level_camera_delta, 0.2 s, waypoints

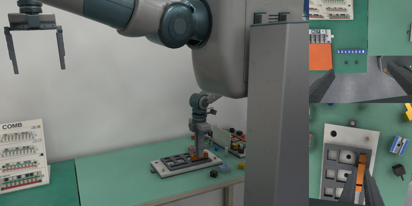R 189 544 1114, 0 100 0, 35 0 -94, 16. L -373 73 822, 0 100 0, 88 0 48, 128. Base. Camera 608, -1 25 97, 100 5 0

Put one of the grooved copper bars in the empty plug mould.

R501505500500500500484 L500500500 B500500500
